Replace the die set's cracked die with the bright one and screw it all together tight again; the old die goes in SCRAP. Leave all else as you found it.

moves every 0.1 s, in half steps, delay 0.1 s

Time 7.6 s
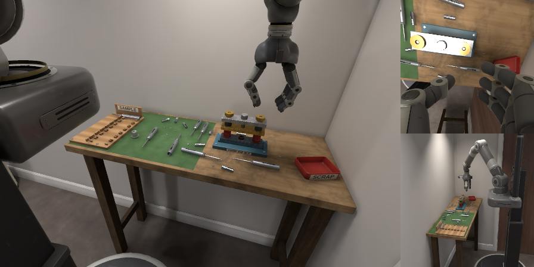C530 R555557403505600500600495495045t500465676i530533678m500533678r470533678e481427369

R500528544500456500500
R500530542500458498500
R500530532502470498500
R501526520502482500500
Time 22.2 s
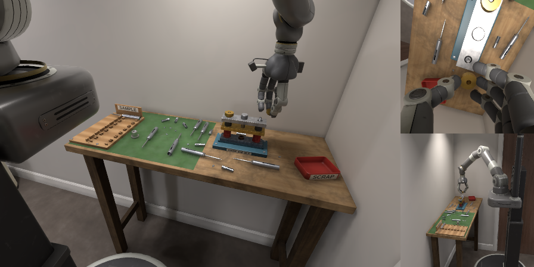C530 R568569412499600500499500600026t500477676i530518677m500526679r470517677e504449361

R578560500
R570568500
R562576501
R552580501
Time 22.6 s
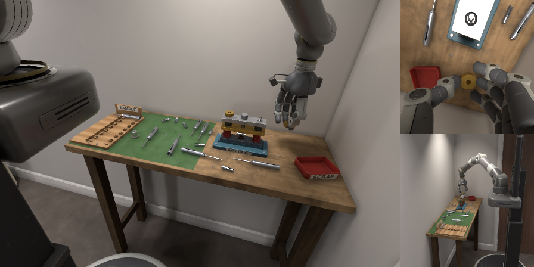C530 R586585412499600500500500600026t500477676i530518677m500526679r470517677e512471365

R538582502
R526576501
R514556501
R506536502t500505499m500492498
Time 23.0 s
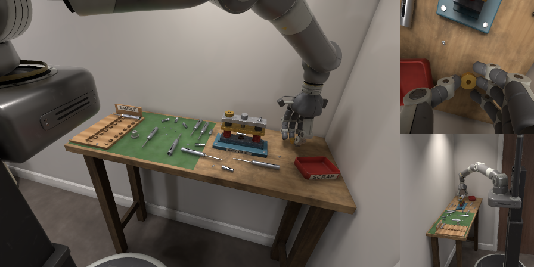C530 R593601412499600500500500600026t500477676i530518677m500526679r470517677e515490368

R500516502t500502500m500497500
R498506500t500499500i500501500m500501500r500501500
Rt500498500i500503500m500502500r500503500
R500502500t500497499i500504500m500503499r500504500
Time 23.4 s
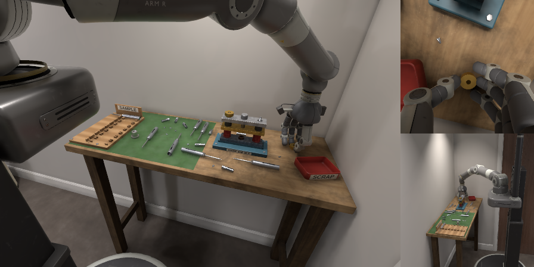C530 R593603412500600500500500600029t500475676i530518677m500527680r470518677e515492368

Rt500496499i500505500m500504499r500505500
Rt500491500i500511501m500507500r500511501
Rm500504500r500511501
Ri500508501m500501500
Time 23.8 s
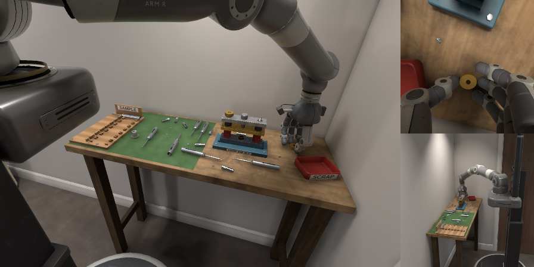C530 R593603412500600500500500600040t500470676i530526678m500533679r470526678e515492368

Rm500499499
R498492500t500499500i500502500
R496476500
R492452500500502498500t500499500i500501500m500501500r500502500
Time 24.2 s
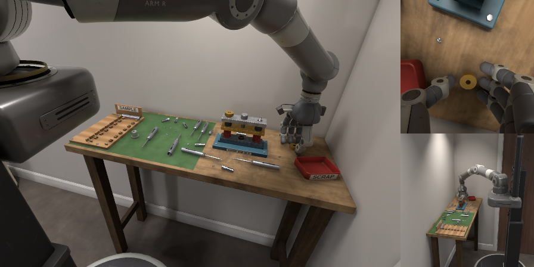C530 R592602412500600500500500600043t500466676i530532678m500532678r470531678e515489368

R480428501i500501500
R464414504500504500500
R446414507502506502500
R432420508502508502500e471392482
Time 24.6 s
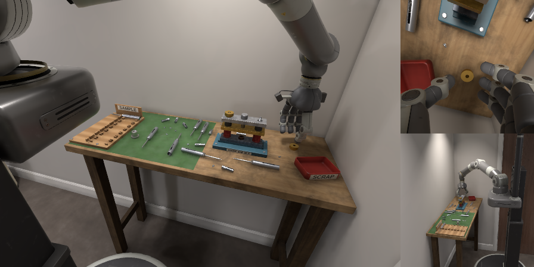C530 R585584413501600501503499600044t500465676i530533678m500533678r470533678e511468365

R422430508500510502500e465400482
R416440509500510502500e459408488
R410448511502510502500
R404456511502510502500
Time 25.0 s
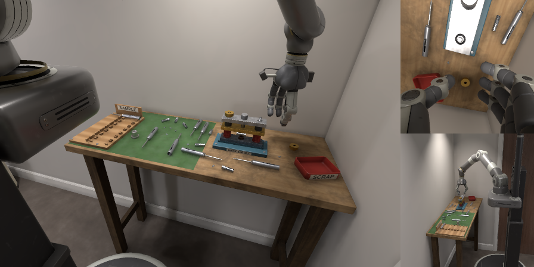C530 R567570415501600503510497599044t500465676i530533678m500533678r470533678e502446362

R400466512502512502500
R400474512502512502500
R400486512502512502500
R402500512500510502500
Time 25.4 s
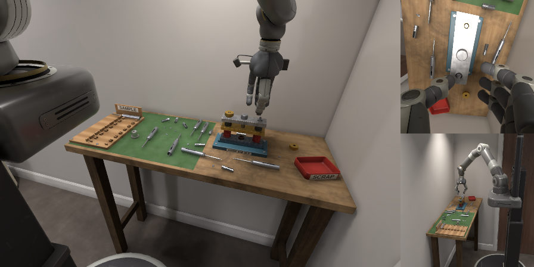C530 R545565417501600505519495598044t500465676i530533678m500533678r470533678e491431362

R408518509500510502500
R426530508502508500500
R456534504502506500500
R482528501t500507500i500493500m500493500r500493500
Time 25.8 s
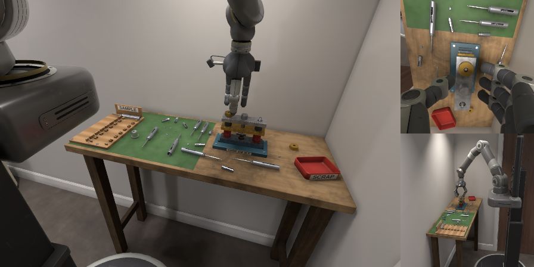C530 R530569419502600505525494597044t500465676i530533678m500533678r470533678e485428365

R496518500t500512500i500488500m500488500r500488500
R500506500t500512500i500488500m500488500r500488500
Rt500505500i500497500m500497500r500497500
Rt500508496i500498498m500496498r500498498
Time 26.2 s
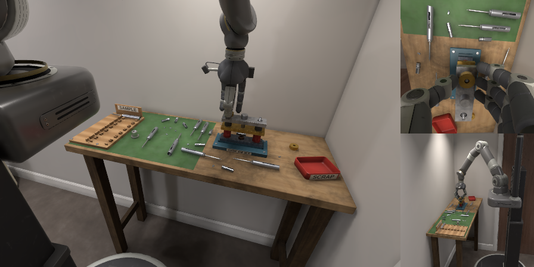C530 R529572419502600506526494596028t500473677i530522678m500525679r470522678e486429366

Rt500518492i500494497m500491496r500494497
Rt500525489i500489496m500486495r500489496
Rt500523490r500491497
Rt500523491i500492498m500482495r500493498
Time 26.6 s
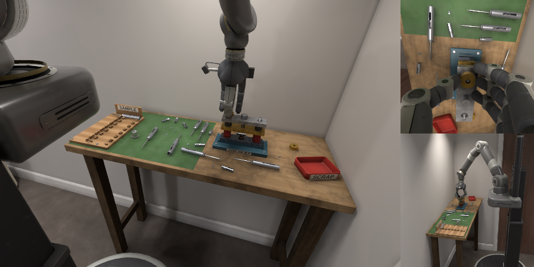C530 R529573418501600505526494596025t500478674i530514675m500526678r470514674e486429365

R500500506500486500500m500480494r500495499
R500500506500450500500
R502498508500420500500i500498500m500479493
R502500508500408500500t500522491m500478493
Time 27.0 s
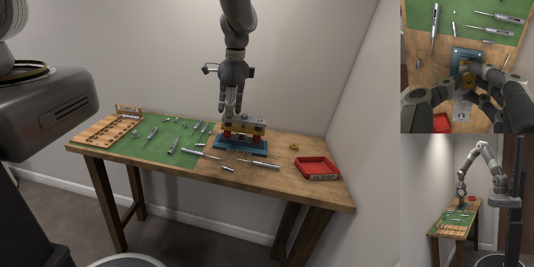C530 R529573418500600505502495600025t500479674i530509674m500527678r470510673e489430362

R500500508500406500500r500499500
R498500508500406500500i500499500
R496500508500420500500t500514495m500486497
R496500506500456500500t500502499i500501500m500498500
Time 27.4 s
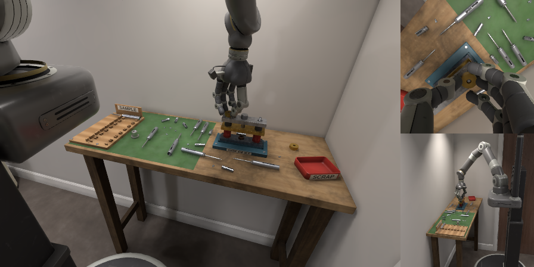C530 R529572418497600504438495578025t500479675i530508674m500527678r470509673e494433357

R494500506t500499500i500502500m500501500r500502500
Rt500498499i500504500m500503499r500504500
Rt500498499i500504500m500504499r500505500
Rt500496500i500510502m500507500r500511502
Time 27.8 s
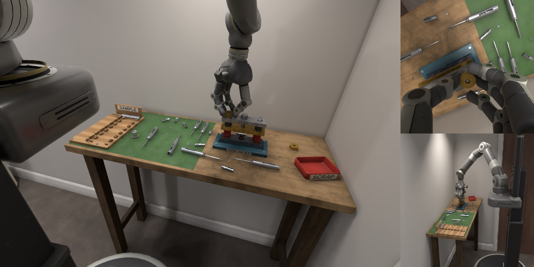C530 R529572419496600503429495571032t500473675i530511674m500529678r470512673e495434357

Rt500494500i500515503m500504500r500514503
Rt500493500i500515503m500499500r500513503
Rt500493501m500498500r500510503
Rt500498501i500506502r500506502
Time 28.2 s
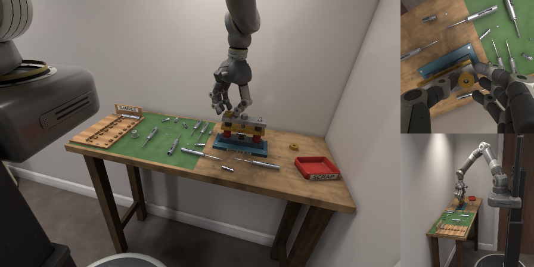C530 R529572419496600503429495570041t500468675i530525677m500532678r470525676e495434357

Rt500501500
Rt500502500i500502501
R500498500r500501500
R500496500i500501500
R500494500r500501500
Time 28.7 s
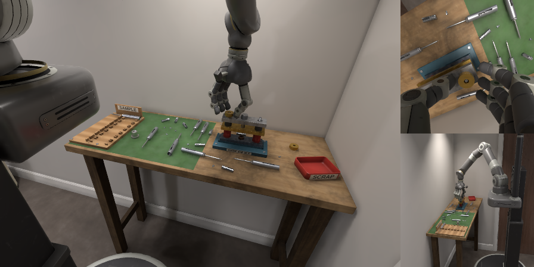C530 R529572419496600503429495570040t500467676i530529678m500531678r470529678e494433357

hold
hold
hold
R496500508
R493500520e504508506
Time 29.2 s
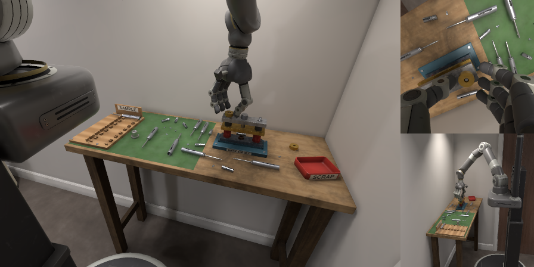C530 R529572419496600503429495571040t500467676i530530678m500530678r470530678e494433357

R496500538
R497500550
R477500551
R454502537t500505499
